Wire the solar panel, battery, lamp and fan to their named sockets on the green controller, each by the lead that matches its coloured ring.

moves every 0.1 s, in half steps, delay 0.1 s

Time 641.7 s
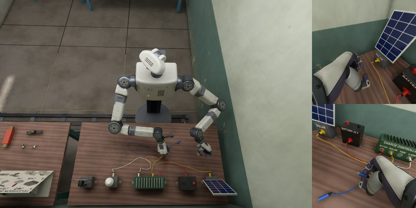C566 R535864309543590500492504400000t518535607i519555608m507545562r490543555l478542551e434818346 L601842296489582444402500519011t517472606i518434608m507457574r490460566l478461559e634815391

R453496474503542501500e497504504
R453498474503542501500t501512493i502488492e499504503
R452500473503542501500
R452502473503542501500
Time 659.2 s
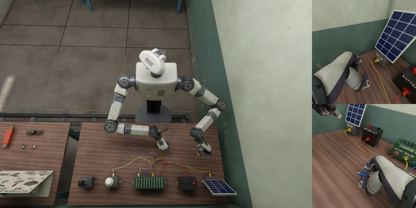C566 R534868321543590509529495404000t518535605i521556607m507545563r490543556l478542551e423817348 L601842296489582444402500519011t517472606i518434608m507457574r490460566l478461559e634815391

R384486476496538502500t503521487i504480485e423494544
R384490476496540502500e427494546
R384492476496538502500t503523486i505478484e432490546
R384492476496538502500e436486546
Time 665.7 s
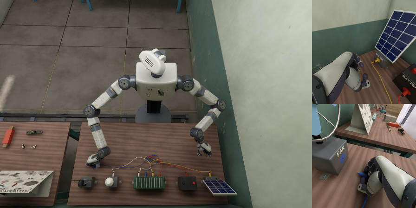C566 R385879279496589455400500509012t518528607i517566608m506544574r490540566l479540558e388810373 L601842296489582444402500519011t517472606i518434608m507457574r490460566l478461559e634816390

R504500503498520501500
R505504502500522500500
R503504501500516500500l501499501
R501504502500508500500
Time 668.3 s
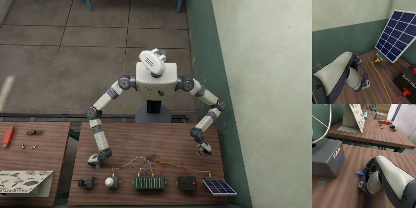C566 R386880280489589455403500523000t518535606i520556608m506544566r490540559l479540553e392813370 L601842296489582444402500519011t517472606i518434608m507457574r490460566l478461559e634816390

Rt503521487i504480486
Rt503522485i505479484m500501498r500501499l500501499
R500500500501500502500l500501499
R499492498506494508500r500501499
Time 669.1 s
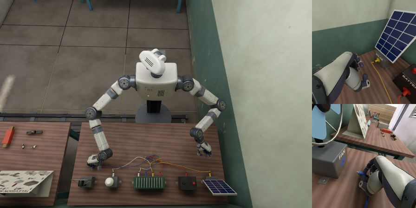C566 R384875278483590460402488514000t518536606i519556608m506545562r490542556l478542551e392811369 L601842296489582444402500519011t517472606i518434608m507457574r490460566l478461559e634816390

R478478466509488518500t501509495r500501499
R486490473506490512500m500500501r500501500
R492496484502494508500
hold
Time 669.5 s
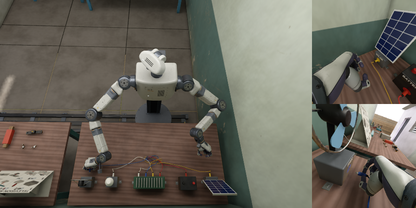C566 R381871273477590464403477505001t518535606i521555608m506546561r490543555l478543550e393809365 L601842296489582444402500519011t517472606i518434608m507457574r490460566l478461559e634816390

hold
hold
R501500497
R501498493502504499500
R500496487504510500500
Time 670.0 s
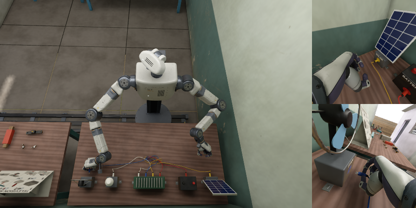C566 R380871272476590463403476504001t518535606i521555608m506546562r490543555l478543550e394809365 L601842296489582444402500519011t517472606i518434608m507457574r490460566l478461559e634816390

R500496482504512500500
R499498480504508500500e526494471
R498498483503504501500
R499498485t502511494r500500501l501499501
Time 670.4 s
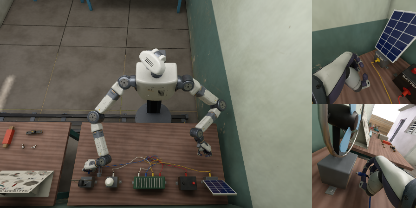C566 R380871269474591467403476510001t518535606i521555608m506546562r490543555l478543550e398809360 L601842296489582444402500519011t517472606i518434608m507457574r490460566l478461559e634816390

R499500489
R501500488
R503500492
R506500495
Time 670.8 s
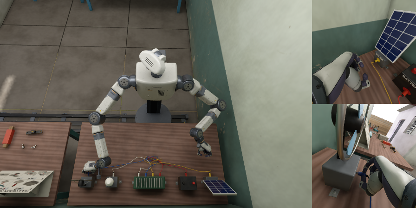C566 R380870267473591468404475510001t518535606i521555608m506546562r490543556l478542551e401809358 L601842296489582444402500519011t517472606i518434608m507457574r490460566l478461559e634815390

R503496496t503513492i501487492m500499501
R498496496t503516491i501485490
R494498496t503518489i502484489
R492502497t503520487i504482487
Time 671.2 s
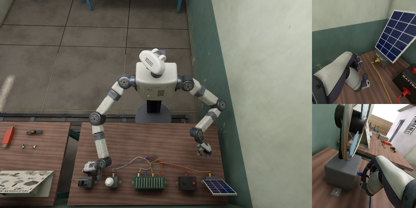C566 R380870266474591468404475510000t518535606i519555608m506545563r490543556l478542551e401809357 L601842296489582444402500519011t517472606i518434608m507457574r490460566l478461559e634815390

R495504498t504522485i505480485
R499506498t505523484i505479484
R499502498
R498500496
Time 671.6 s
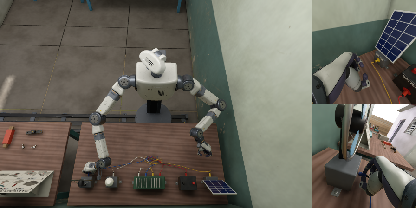C566 R380870266474591468404475510000t518535606i519555608m506545563r490543556l478542551e402809357 L601842296489582444402500519011t517472606i518434608m507457574r490460566l478461559e634815391

R498498492
R497498486
R498498483
R497498481
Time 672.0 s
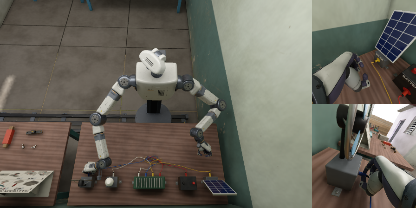C566 R380870265473591468404475510000t518535606i519555608m506545563r490543556l478542551e403809356 L601842296489582444402500519011t517472606i518434608m507457574r490460566l478461559e634815390

hold
R498498487
hold
hold
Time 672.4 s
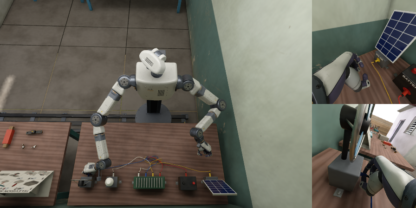C566 R380870264473591468404475510000t517535606i519555608m506545563r490543556l478542551e404809355 L601842296489582443402500519011t517472606i518434608m507457574r490460566l478461559e634815390

R499498489
hold
R502502490
hold
R502502495
R502502499
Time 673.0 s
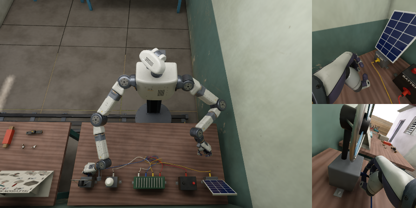C566 R380871264473591468404475510000t517536606i519556608m506545563r490543556l478542551e404809355 L601842296489582443402500519011t517472606i518434608m507457574r490460566l478461559e634815390

R502502504
R502500504
R502500499
R501500497
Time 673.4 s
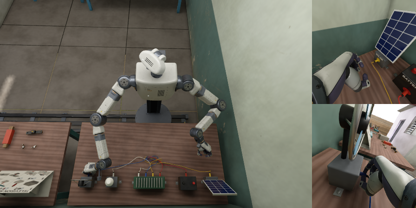C566 R380871265474591468404475510000t518535606i519555608m506545563r490543556l478542551e403810356 L601842296489582444402500519011t517472606i518434608m507457574r490460566l478461559e634815391

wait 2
Rt503518489i504483488
Rt501506497i501494497
Rt500499500i500501500
Rt500497500i499503500
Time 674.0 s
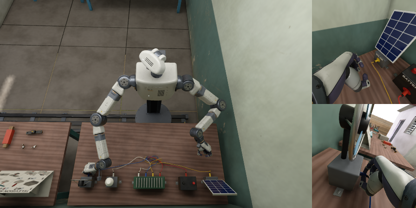C566 R380871265473591468404475510000t518535606i519556608m506545563r490543556l478542551e403810356 L601842296489582444402500519011t517472606i518434608m507457574r490460566l478461559e634815390

Rt500494502i499505500
Rt500491500i499510499m500499505r500498503l500499504
Rt500495500m500498507r500497504l500499503
Rt500499499i500504499m500498507r500498507l501498506
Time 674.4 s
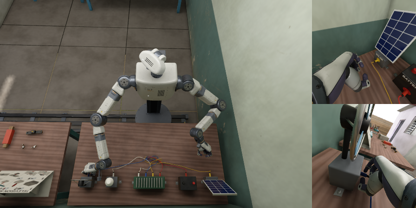C566 R381871264474591468404475510012t518527607i518564608m506544566r490542558l478541553e404810356 L601842296489582444402500519011t517472606i518434608m507457574r490460566l478461559e634815391

Rm500500506l500500503
Ri500499500m500501504r500499503l500500503
Rm500501503r500500502l500500502
Rr500500502
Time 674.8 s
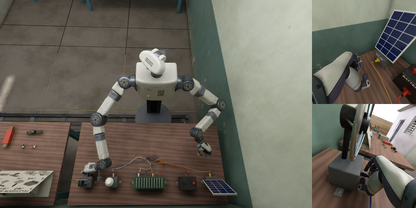C566 R381871264473591468404475510012t518528606i518566607m506543573r490540564l478540557e404810356 L601842296489582444402500519011t517472606i518434608m507457574r490460566l478461559e634815390

hold
Rr500500501l501500501
R501496506r500500501
R499488516497496499500l500499501
R498474530496488500500
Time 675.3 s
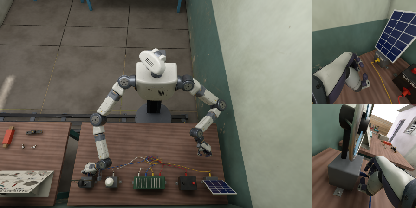C566 R381870265474591468404475510012t518528606i517566607m506543574r490540566l479540559e403810356 L601842296489582444402500519011t517472606i518434608m507457574r490460566l478461559e634815390

R496462545493480499500
R498452557491476500500e414466578
R500448570488474499500e412456587
R499444577488472499500e417448596
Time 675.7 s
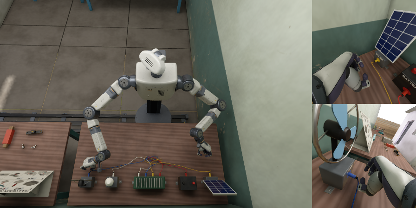C566 R380862274478589460403475498012t518528606i517566607m506543574r490540566l478539560e390806367 L601842296489582444402500519011t517472606i518434608m507457574r490460566l478461559e634815391

R499444581490472498500e427442598
R498442580490472498500
R499446581492472497500
R498450575489472497500
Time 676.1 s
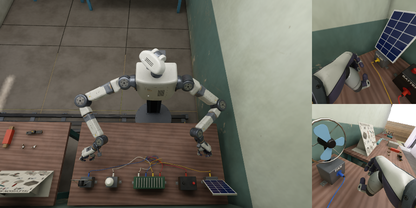C566 R381851289487586450405475482012t518528606i517566607m506543574r490540566l478539560e375795386 L601842296489582444402500519011t517472606i518434608m507457574r490460566l478461559e634815391

R500458565489474497500
R499470547492478497500
hold
R500498504
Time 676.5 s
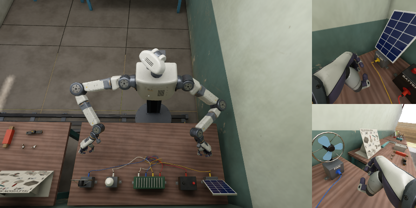C566 R381843301498582443409475468012t518528606i517566607m506543574r490540566l478539560e368782403 L601842296489582444402500519011t517472606i518434608m507457574r490460566l478461559e634815391

hold
hold
hold
hold
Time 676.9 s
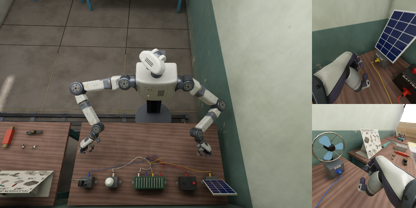C566 R381843301498582443409476468012t518528606i517566607m506543574r490540566l478539560e368781405 L601842296489582444402500519011t517472606i518434608m507457574r490460566l478461559e634815390

hold
hold
hold
hold
hold
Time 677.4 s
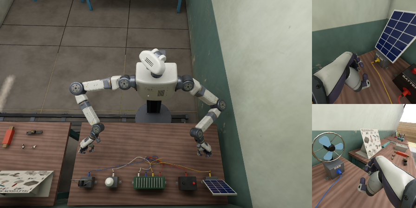C566 R381843301498582443409476468012t518528606i517566607m506543574r490540566l478539560e368781405 L601842296489582444402500519011t517472606i518434608m507457574r490460566l478461559e634815390

hold
hold
hold
hold
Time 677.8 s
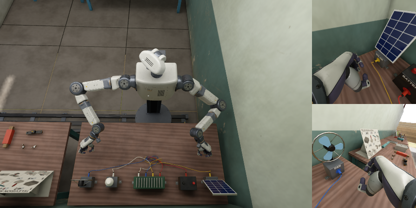C566 R381843301498582443409475468012t518528606i517566607m506543574r490540566l478539560e368781405 L601842296489582444402500519011t517472606i518434608m507457574r490460566l478461559e634815390

hold
hold
hold
hold
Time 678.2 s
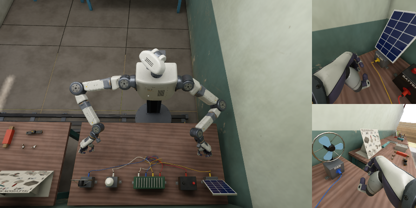C566 R381843301498582443409475468012t518528606i517566607m506543574r490540566l478539560e368781405 L601842296489582444402500519011t517472606i518434608m507457574r490460566l478461559e634815390

done
